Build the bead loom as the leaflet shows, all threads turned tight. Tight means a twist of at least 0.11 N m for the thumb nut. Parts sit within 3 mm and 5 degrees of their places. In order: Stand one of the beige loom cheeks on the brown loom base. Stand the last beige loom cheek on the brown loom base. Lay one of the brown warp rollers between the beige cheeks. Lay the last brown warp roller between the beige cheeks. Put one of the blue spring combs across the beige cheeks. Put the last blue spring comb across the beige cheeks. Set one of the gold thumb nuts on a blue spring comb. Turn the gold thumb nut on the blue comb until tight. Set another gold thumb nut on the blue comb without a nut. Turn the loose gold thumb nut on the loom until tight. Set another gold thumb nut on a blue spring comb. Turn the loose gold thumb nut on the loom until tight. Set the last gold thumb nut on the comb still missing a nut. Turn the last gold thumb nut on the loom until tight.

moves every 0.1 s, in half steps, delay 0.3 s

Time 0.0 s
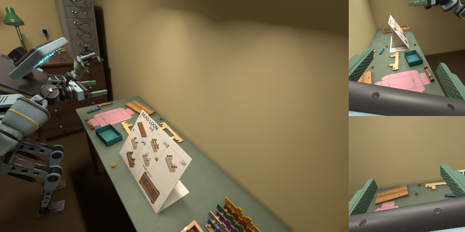C533 R421594448571506570570503429110e357621344 L362606562551513415417532455110e292664602

hold
L498498498501496506500
L497494495504488515500
L493488493506476523500
L489486492509466534500
L487484492510460538500
L487482490508458538500
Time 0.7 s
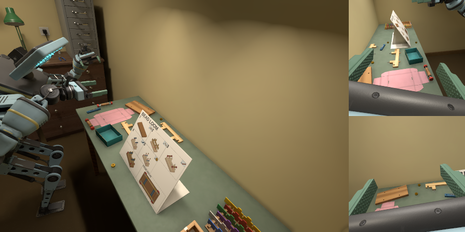C533 R421594448571506570570503429110e357621344 L362605561555519419418527450110e291661603

L487482490507456535500
L487482492507452533500
L485480494505450531500
L483480493506450529500
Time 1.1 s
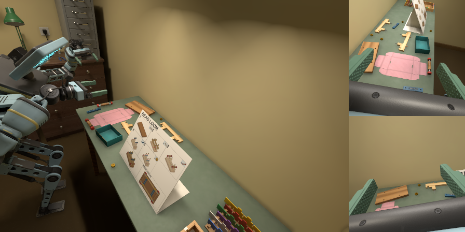C533 R421594448571506570570503429110e357621344 L359602559570544443434508425110e284643610

L485484494504456523500
L489488494503466517500
L494492497500480510500
L498496500499492504500
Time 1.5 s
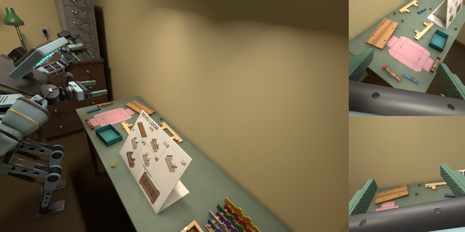C533 R421594448571506570570503429110e357621344 L355598558574561473465501406110e287626610

hold
hold
hold
hold
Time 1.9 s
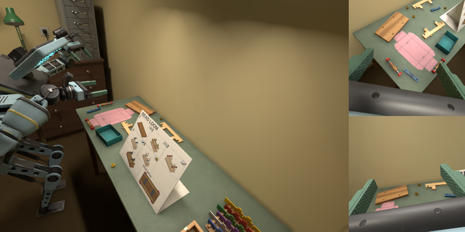C533 R421594448571506570570503429110e357621344 L354597558574564480474500403110e288622609

B501497499
B502494499
B503492498
B504490497
B505487496
B507484496
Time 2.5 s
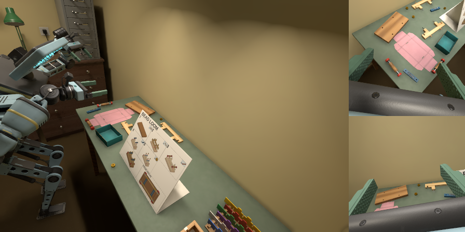C533 R422593447571506570570503429110e358621342 L356597556574564480474500403110e290622608

B508482496
B508480495
B508478494
B509476493
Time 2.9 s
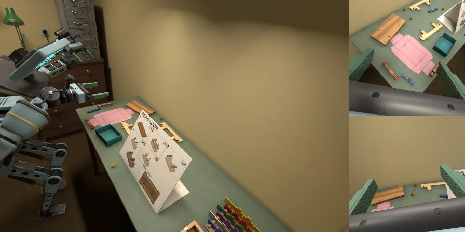C533 R427593441572506569569503428110e362621336 L362597551574564479473500404110e298622602

B510474493
B511471493
B512469492
B513468492
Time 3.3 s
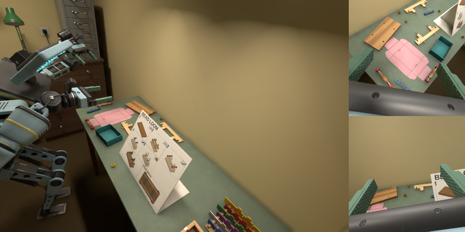C533 R434593430573506568568503427110e367621326 L371597541573564477471500404110e308622594

B513467491
B514466491
B514464491
B514463491
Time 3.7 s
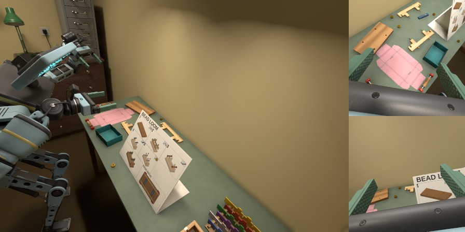C533 R444594416575506566566503425110e375621313 L384597529573564476469500405110e323622582

B515462490
B515462490
B515461490
B515461490
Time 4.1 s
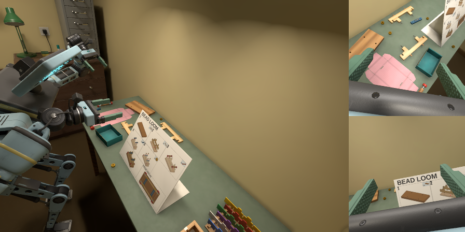C533 R455594399577506564564503423110e383621298 L398597513572564474466500406110e339622569

B515461489
B515461489
B516460490
B516461490
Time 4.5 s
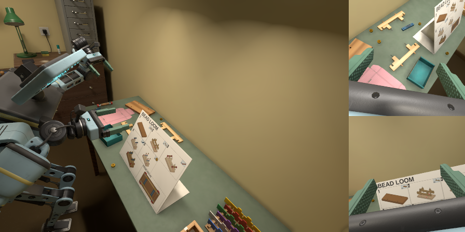C533 R466594380579506561561503421110e391621282 L413597496571564471463500407110e355622554

B515462490
B514462490
B514463491
B514464491
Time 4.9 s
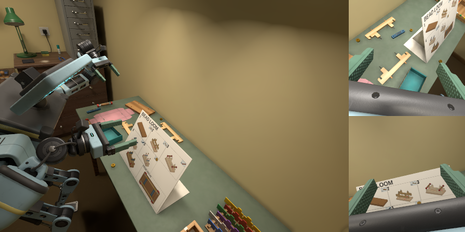C533 R477594361581507559559503419110e398621265 L427597479570564469460500408110e371622538

B514465491
B513467491
B513468491
B512470492
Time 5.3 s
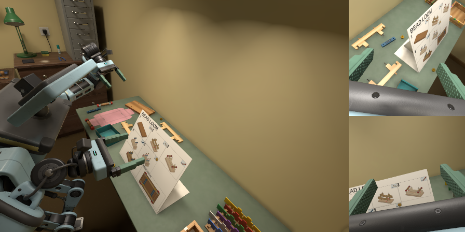C533 R486594343582506557556503418110e405621249 L440597462569564467457500410110e386622523

B511471493
B510473493
B510475493
B509478494
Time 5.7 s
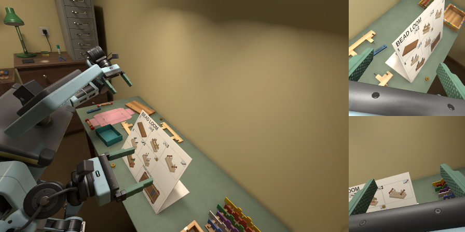C533 R494594327584506554554503416110e410621236 L451597447568564465455500411110e398622510

B508480495
B507482495
B506484496
B505487497
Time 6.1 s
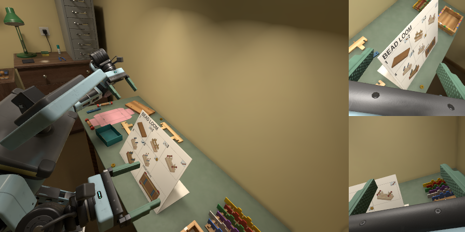C533 R499594315585506553553503415110e413621226 L459597436567564464453500412110e406622500

B504489497
B504492498
B503494499
hold
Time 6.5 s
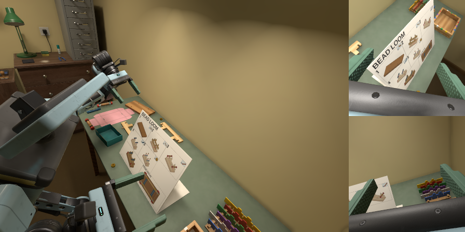C533 R502594307585506552552503414110e415621220 L463597429567564463452500412110e412622494

hold
hold
hold
hold
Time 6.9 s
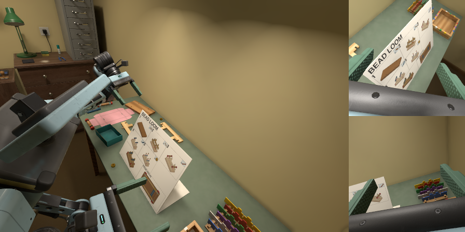C533 R504594305585506552551503414110e416621218 L465597426567564463452500412110e413622492

L501510512512504497460
L499522530523510492460
L498534548537518487460
L499544562547522486460
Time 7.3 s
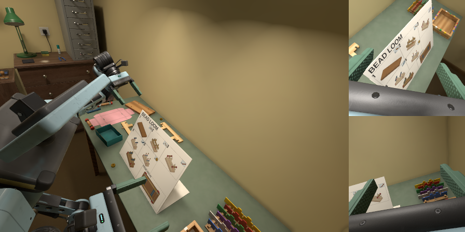C533 R504594305585506551551503414110e416621218 L465597427567564463452500412110e413622493

L499548564553524486500
L501550564553526488500
L505550562553526490500
L509552559555526491500
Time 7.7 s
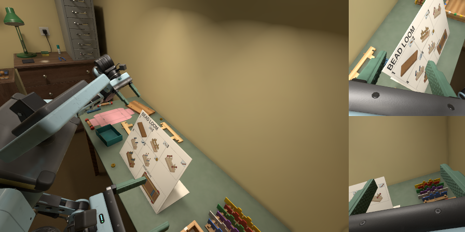C533 R503594305585506552551503414110e416621218 L465605438569568474442531425055e403628498

L515554557556526493500
L519556555554526497500
L520558552554526499500
L522558552554526499500
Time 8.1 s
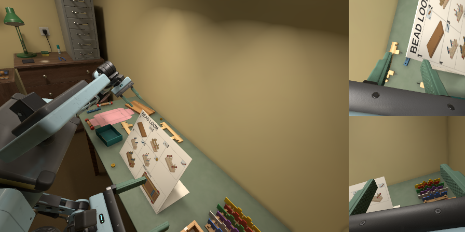C533 R503594305585506552551503414110e416621218 L466616452571570489433561457051e393633502

L524560550554526501500
L526560550555528505500
L530562548555528507500
L534564545553526510500
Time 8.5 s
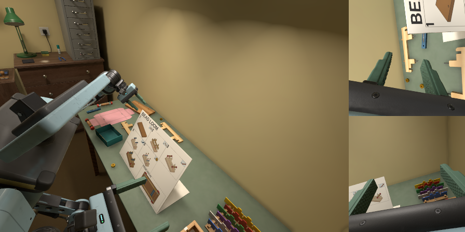C533 R503594305585506552551503414110e416621218 L471629464571571504429571499051e385636504

L538564541553526512500
L542566541553526512500
L543568539551526514500
L545570536552524518500
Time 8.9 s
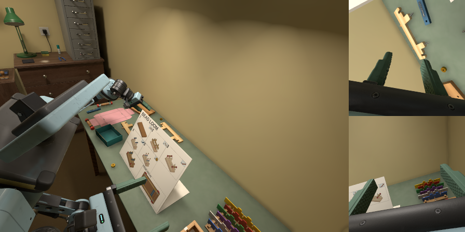C533 R503594305585506552551503414110e416621218 L478643474568571518429558541051e385639504

L549570532552524520500
L549568530548524520500
L540552525538518517500e529514490
L525534516525512510500e521502492
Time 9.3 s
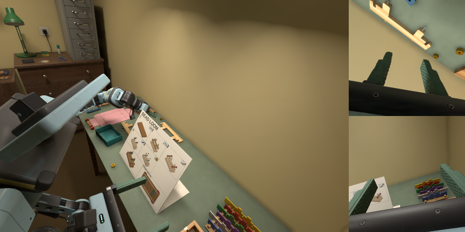C533 R503593305585506551551503414110e416621218 L488658482565568533436527572051e390644502

L511514507512506505500e508502497
L502502502
hold
hold
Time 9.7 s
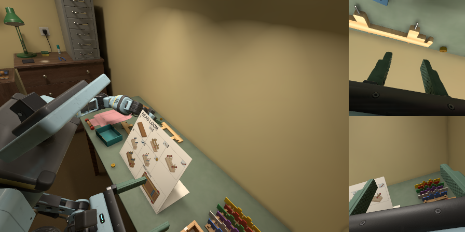C533 R504594305585506551551503414110e416621218 L496669487563566542444500583051e395646500

L504514504
L509532509
L515552517500498498500
L520566522
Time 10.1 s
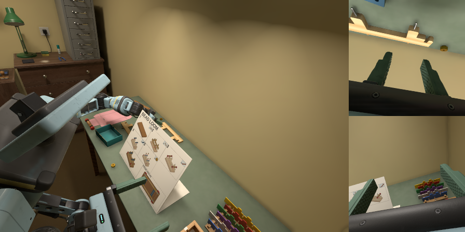C533 R503593305585506552551503414110e416621218 L496670487563566542444500583051e395647500

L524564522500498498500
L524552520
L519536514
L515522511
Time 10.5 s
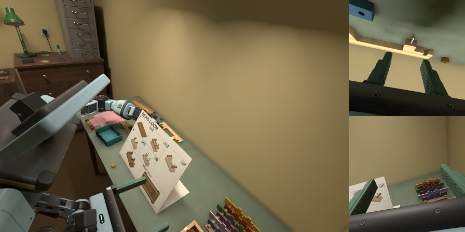C533 R503594305585506552551503414110e416621218 L500682491563565543443501582051e396651499

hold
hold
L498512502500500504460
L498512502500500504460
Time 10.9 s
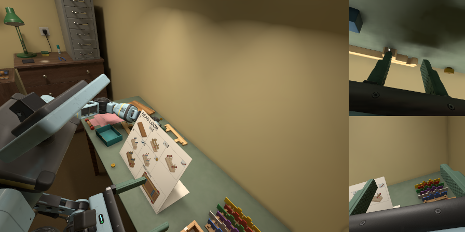C533 R503593305585506551551503414110e416621218 L504686494564564543443502582051e397653498

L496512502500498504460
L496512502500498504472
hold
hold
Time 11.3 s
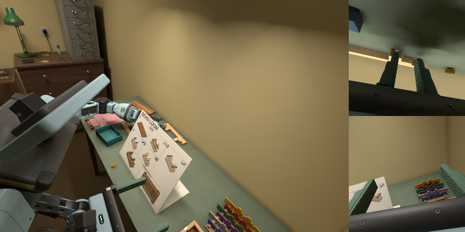C533 R503594305585506551551503414110e416621218 L504686494564564543443502582021e397653498

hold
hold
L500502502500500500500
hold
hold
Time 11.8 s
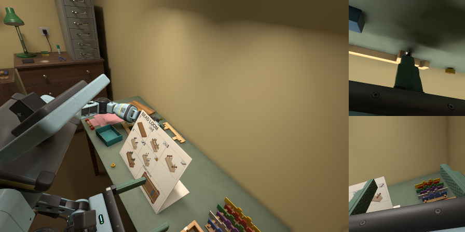C533 R503594305585506551551503414110e416621218 L504686493564564543443502582000e397653498

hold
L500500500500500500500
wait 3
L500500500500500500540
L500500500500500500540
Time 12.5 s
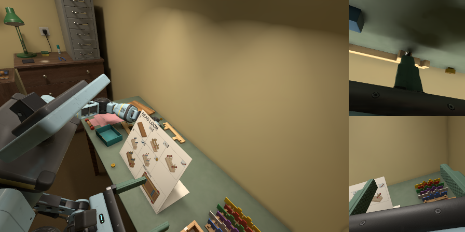C533 R503593305585506552551503414110e416621218 L504686493565563542443503582000e397653498

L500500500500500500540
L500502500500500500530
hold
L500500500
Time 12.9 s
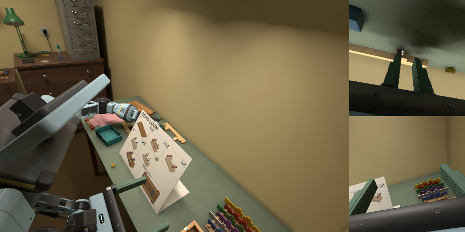C533 R503593305585506552551503414110e416621218 L504686493565563543443503582028e397653498

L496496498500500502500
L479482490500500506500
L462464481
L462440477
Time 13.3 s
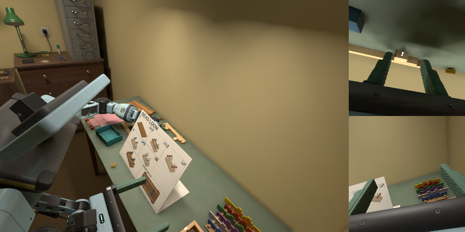C533 R503594305585506552551503414110e416621218 L504686493564564542443502582050e397653498

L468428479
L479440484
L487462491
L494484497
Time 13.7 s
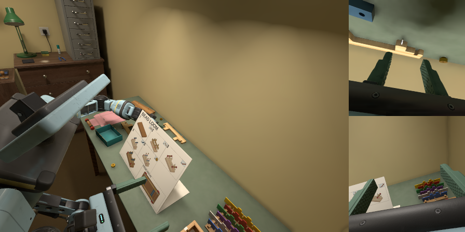C533 R503593305585506552551503414110e416621218 L496674489563565543443501582050e394649500

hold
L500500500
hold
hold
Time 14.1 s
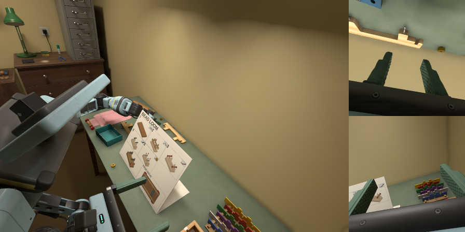C533 R503594305585506552551503414110e416621218 L494669487563565543443501582050e393647500

L526494500489500515500
L546490500482500528500
L534492497486500519500
L510498497495500506500
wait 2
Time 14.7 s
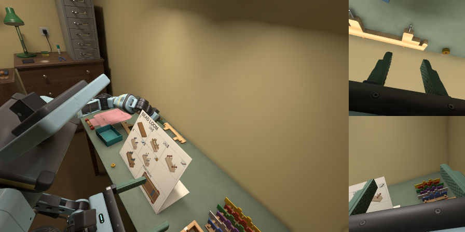C533 R504594305586507551551503414110e416621218 L501668487554576537443501582050e403646497

hold
L506516503
L511532509
L517554513
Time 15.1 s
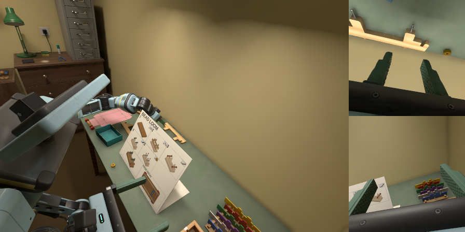C533 R504594305585506551551503414110e416621218 L501668487554576536443501582050e403646497

L523568516
L526566518502500500500
L524554518
L517538513
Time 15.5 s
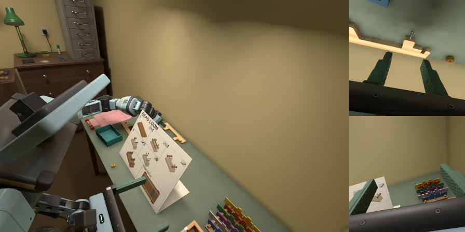C533 R503594305585506551551503414110e416621218 L505679490554576536443501582050e404650496

L511524509
L506510505
hold
hold
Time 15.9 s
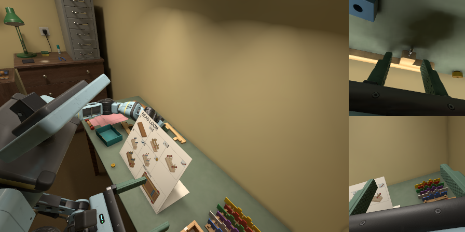C533 R504594305585506551551503414110e416621218 L509688493554576537443500582050e405653494

L500500500500500500460
L500500500500500500460
L500500500500500500460
L500500500500500500468
hold
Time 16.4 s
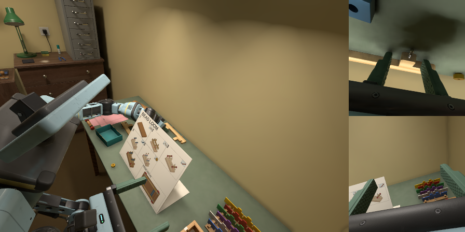C533 R503594305585506552551503414110e416621218 L509688493554576537443500582039e406653494

hold
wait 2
L498474500
L490448503498498498500
L469430515489488493500
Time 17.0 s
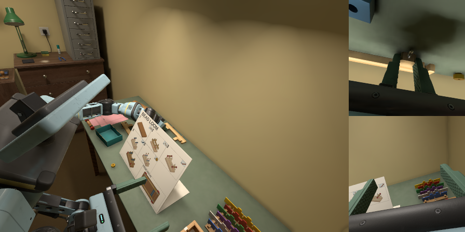C533 R503594305585506552551503414110e416621218 L509688493554576537443500582023e406653494

L446426527483478487500
L432422532481474484500
L428422532481472484500
L430420524479470484500
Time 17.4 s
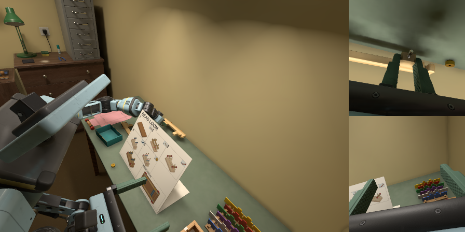C533 R504594305585506552551503414110e416621218 L502675496554576537436508577023e400648498

L433418516474468482500
L436414503472466478500
L439412491472462478500
L446410478470460478500
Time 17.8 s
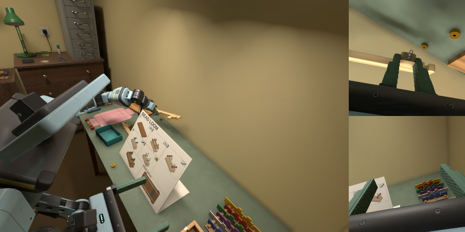C533 R504594305585506552551503414110e416621218 L487657501556575536423529557023e387641503

L455410466468460477500
L464414451466462475500e514482499
L473416440466462477500e536482495
L484424427468462479500e557478489
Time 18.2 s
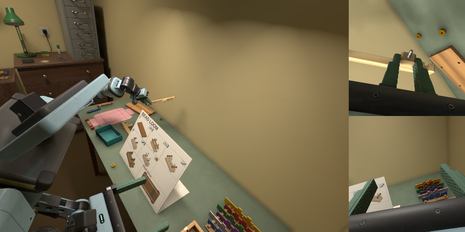C533 R503594305585506552551503414110e416621218 L475637497558573536418552524023e382636504

L497432416472464478500e565462485
L505440411474468480500e563448481
Re500500500 L509444411474472482500e556442477
L508460431481480486500e540448479
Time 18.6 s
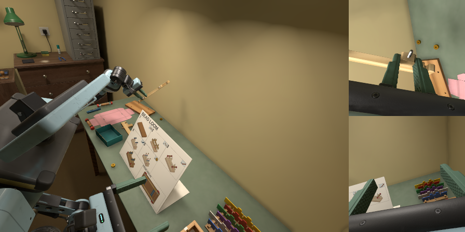C533 R504594305585507551551503414110e416621218 L470621482560572536427567487023e393630502

L504476457487486491500e521464486
L502488480
hold
hold
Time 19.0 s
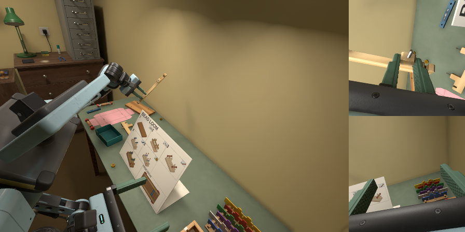C533 R504594305585506551551503414110e416621218 L472612467561571535439571465023e402619498

hold
B501500504
B504501515
B509502530
B514503544
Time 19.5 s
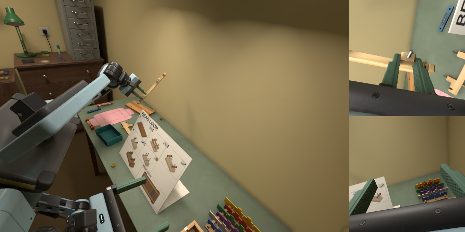C533 R503594305585506552551503414110e416621218 L472611466561571535439571464023e402619497

B517504556
B519505565
B520505569
B521505568
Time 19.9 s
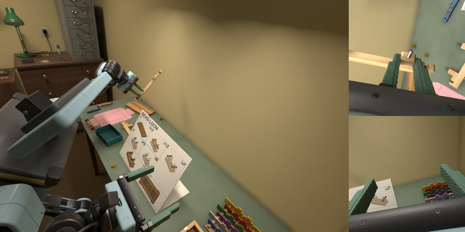C533 R512593322580506560560503420110e439621229 L464611479557571541443571458023e389619504

B520505565
B517505558
B513504546
B509502532
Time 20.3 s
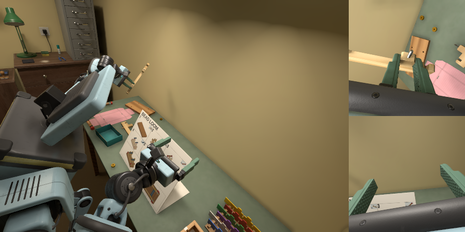C533 R524594358565506575575503434110e472621252 L444611502548571552453571447023e366619511

B505501518
hold
hold
hold
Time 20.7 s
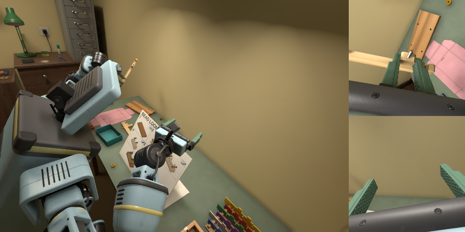C533 R528594382555507583583503445110e486621266 L430612514540571558460571441023e353619512

hold
hold
L509514505497492492500e492498499
L518530513491482484500e487502499
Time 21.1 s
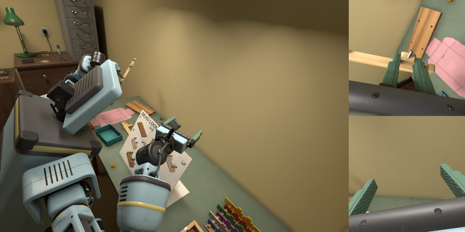C533 R527593382555506583583503445110e486621266 L429611514540571558460571441023e353619512

L528546521485472473500e483508500
L537562527479464464500e487518501
L540568530478460462500
L542570531479460460500
